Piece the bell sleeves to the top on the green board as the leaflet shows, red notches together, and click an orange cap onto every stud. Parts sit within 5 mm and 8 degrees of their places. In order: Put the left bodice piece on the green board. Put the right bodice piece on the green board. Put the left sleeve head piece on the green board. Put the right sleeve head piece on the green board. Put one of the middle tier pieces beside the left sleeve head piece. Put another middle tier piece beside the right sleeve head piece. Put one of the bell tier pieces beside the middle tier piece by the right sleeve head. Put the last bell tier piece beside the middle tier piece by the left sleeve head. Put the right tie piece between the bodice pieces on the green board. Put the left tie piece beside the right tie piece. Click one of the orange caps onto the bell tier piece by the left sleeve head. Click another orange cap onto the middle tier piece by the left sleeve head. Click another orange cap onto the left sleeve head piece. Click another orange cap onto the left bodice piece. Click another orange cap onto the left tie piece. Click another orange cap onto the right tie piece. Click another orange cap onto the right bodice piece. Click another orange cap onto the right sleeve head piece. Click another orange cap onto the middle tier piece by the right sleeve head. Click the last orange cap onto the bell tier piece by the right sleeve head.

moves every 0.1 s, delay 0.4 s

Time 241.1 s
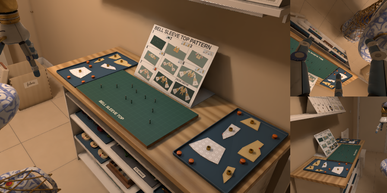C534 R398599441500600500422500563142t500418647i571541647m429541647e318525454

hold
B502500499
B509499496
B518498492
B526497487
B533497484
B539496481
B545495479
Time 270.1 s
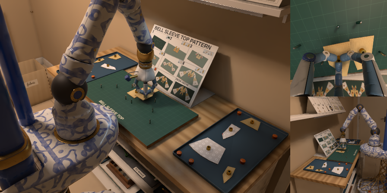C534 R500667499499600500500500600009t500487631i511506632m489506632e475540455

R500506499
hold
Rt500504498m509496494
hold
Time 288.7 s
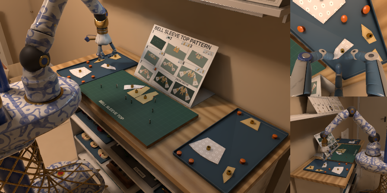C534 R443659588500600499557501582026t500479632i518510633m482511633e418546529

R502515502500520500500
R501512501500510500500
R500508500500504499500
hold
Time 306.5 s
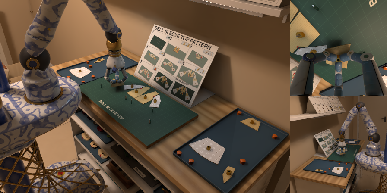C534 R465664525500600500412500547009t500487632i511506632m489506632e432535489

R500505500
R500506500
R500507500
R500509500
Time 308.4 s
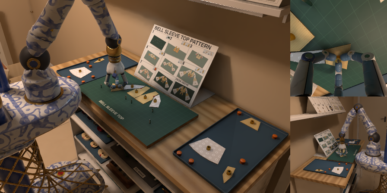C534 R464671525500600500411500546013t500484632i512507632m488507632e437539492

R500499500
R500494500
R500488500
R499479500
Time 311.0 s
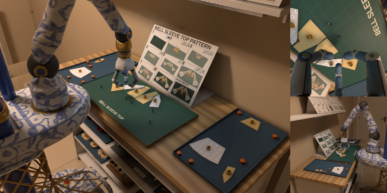C534 R481659506500600500411500546027t500478632i519511632m481511632e446533466

B500438500
B500437500
B500435500
B499437500
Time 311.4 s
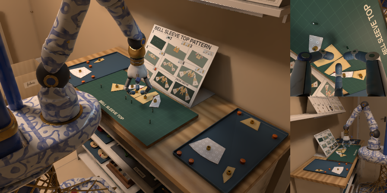C534 R494659490500600500411500546027t500478632i519511632m481511632e458533452

B499439500
B500440500
B500443500
B500446500
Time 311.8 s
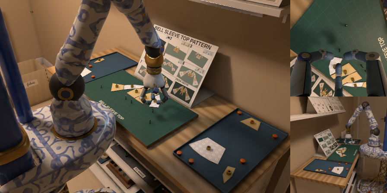C534 R513659467500600500411500546027t500478632i519511632m481511632e479533427

B500448500
B500453500
B500458500
B500463500
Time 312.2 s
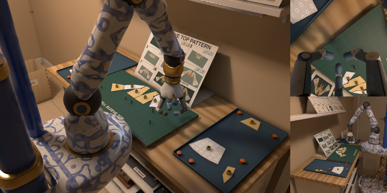C534 R528659449500600500411500546027t500478632i519511632m481511632e494533409

B500468500
B500474500
B500480500
B500486500
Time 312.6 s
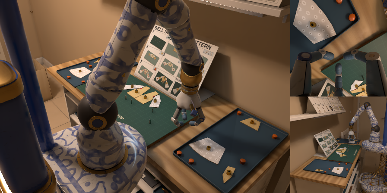C534 R539659436500600500411500546027t500478632i519511632m481511632e503533398

B500492500
hold
hold
hold
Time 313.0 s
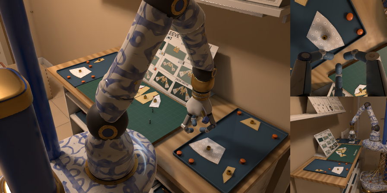C534 R547659427500600500411500546027t500478632i519511632m481511632e511533389

R503500502
R509500505
R522500511500501500500
R536499518
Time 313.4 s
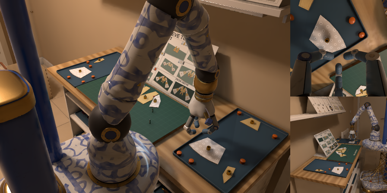C534 R548659426500600500411500546027t500478632i519511632m481511632e512533388

R549500525500502500500
R556500528
R559500530500502499500
R561499531500502499500
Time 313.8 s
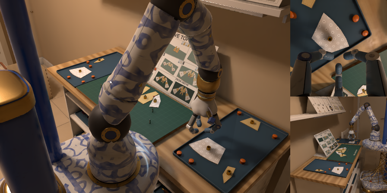C534 R554659429500600500411500546027t500478632i519511632m481511632e518537389

R560500532500502499500
R561501532501502498500
R559503531501502498500
R555506529
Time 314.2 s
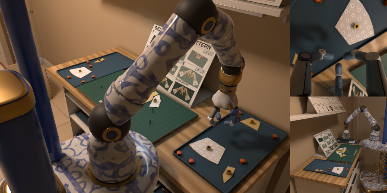C534 R575659439499600500412499548027t500478632i519511632m481511632e530545394

R542511522500501499500
R529515515
R515512508501501498500
R506508504
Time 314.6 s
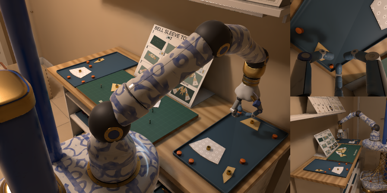C534 R599659452499600500414499551027t500478632i519511632m481511632e543564403

hold
hold
hold
hold
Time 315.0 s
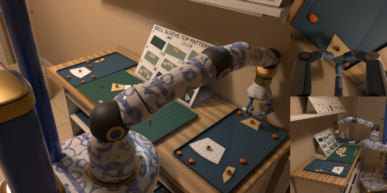C534 R613664458499600500415499552027t500478632i519511632m481511632e549582411

hold
R500502498
R500505496
R500508495
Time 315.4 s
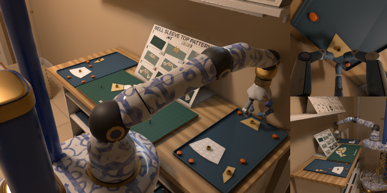C534 R613665458500600500415500552027t500478632i519511632m481511632e549582411

R500511495
R500513497
R500513498
R500512500
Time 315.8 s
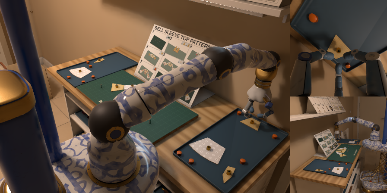C534 R613667457500600500415500552027t500478632i519511632m481511632e550582410

R500510500
R500507500
R500504500
R500502500
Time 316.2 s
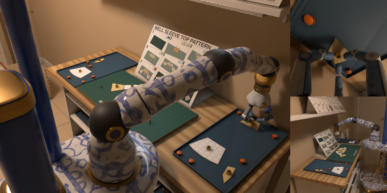C534 R613672456500600500415500552027t500478632i519511632m481511632e550584410

hold
hold
hold
hold
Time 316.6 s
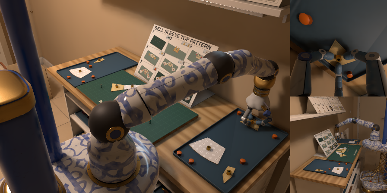C534 R613674457500600500415500552027t500478632i519511632m481511632e551586410

Rt500503500i498499500m502499500
Rt500505500i496498500m504498500
Rt500505500
Rt500504500i496498500m504498500
Rt500503500i496498500m504498500
Rt500503500i496498500m504498500
Rt500503500i496498500m504497500
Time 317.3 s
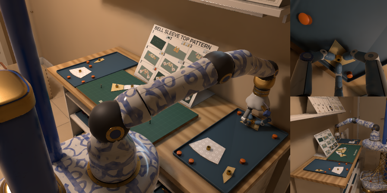C534 R613675456500600500415500552020t500483632i516509632m484509632e551585410

Rt500504500i496497500m504497500
Rt500500499i498499499m501499499
Rt500502498i495497496m504497496
Rt500505496i492495493m508496493
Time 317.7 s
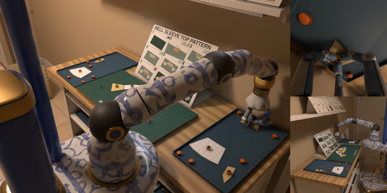C534 R613675456500600500415500552012t500486632i512507633m488507633e551585410

Rt500506496m508496494
R500499500
R500495500
R500489500
R499479500
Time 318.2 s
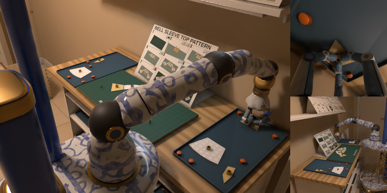C534 R613675456500600500415500552010t500486632i511507632m489506632e551586410

R497472499
R489470499499498500500
R478474499499496500500
R461484498500493501500
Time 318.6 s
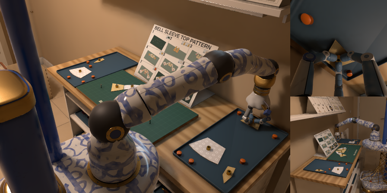C534 R613672457500600500415500552010t500487632i511506632m489506631e550584410

R446493498500490501500
R437498499500488501500
R433499501500488501500
R433500503500488501500
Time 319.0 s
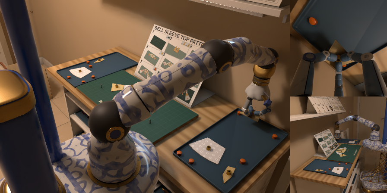C534 R609661456501600500413501550009t500487632i511506632m489506631e547574408

R433500505499487501500
R432500508499487501500
R432500510500488501500
R433500512500488501500
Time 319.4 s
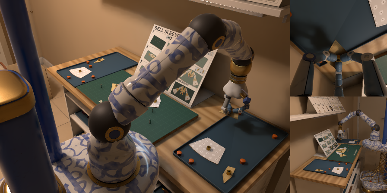C534 R584659456501600500407501536009t500487631i511506632m489506631e536555403

R433500513499487501500
R433500516499487501500
R434500518500487501500
R436501519500488502500
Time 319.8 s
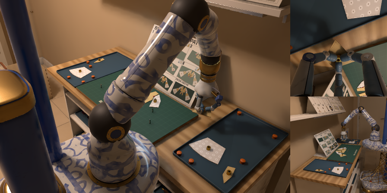C534 R556659459501600500402501518009t500487631i511506632m489506631e525545404

R442502519500489501500
R455506516500491501500
R469509512500494501500
R485509506500497501500
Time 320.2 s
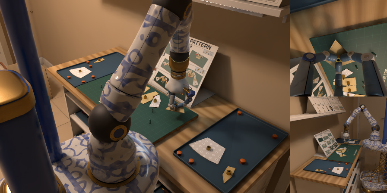C534 R529659466501600500400501500009t500487631i511506632m489506631e514540409

R494506502
hold
R500501500
hold
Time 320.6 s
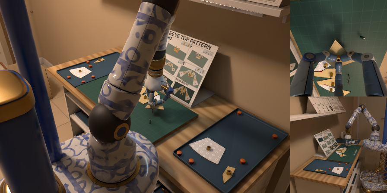C534 R508662472500600500401500487009t500487631i511506632m489506631e509541416

Ri493495495m506496496
hold
R500501499500499500500
R499503499
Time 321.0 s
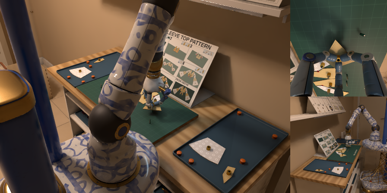C534 R507664473500600500401500486009t500487631i511506632m489506631e509541417

R499504499
R499504499
R500504500
R500504500
R500506500
R499507500
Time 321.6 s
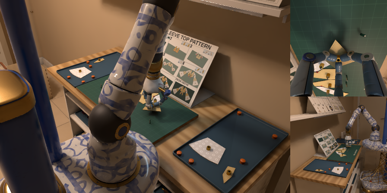C534 R507665473500600500401500486009t500487631i511506632m489506631e510542417

R500509500
R500510500
R500509500
R500507500
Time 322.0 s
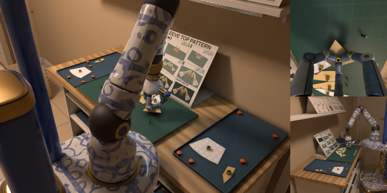C534 R507667472500600500401500486009t500487632i511506632m489506631e510543418

R500504500
hold
hold
Rt500503498i496497497m503498498
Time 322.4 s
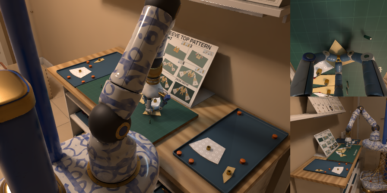C534 R507671472500600500401500486009t500487632i511506632m489506631e511545421

R500501500t500500501i499500500m501500500
Rt500499500i501500500m499500500
Rt500498500i501501500m498501500
Rt500498500i502501500m498501500
R500500500t500497500i502501500m497502500
Rt500494500i506503500m495503500
Ri505503501m495503501
Rt500497501
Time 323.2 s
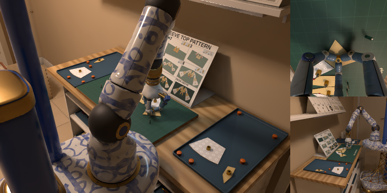C534 R507671472500600500401500486012t500485632i512507632m488507631e511545421

hold
R500497500
R500493500
R500486500
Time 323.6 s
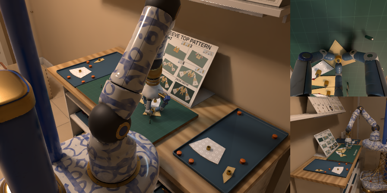C534 R507671472500600500401500486024t500479632i517510632m483510632e511545421

R500478499
R503475496500501500500
R508480491500503500500
R518487481500508500500
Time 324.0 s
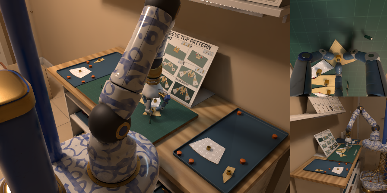C534 R507670472500600500401500486026t500479633i518510633m482510632e510544420

R529494470500513500500
R538498460500516501500
R542500456500518501500
R544500453500519500500
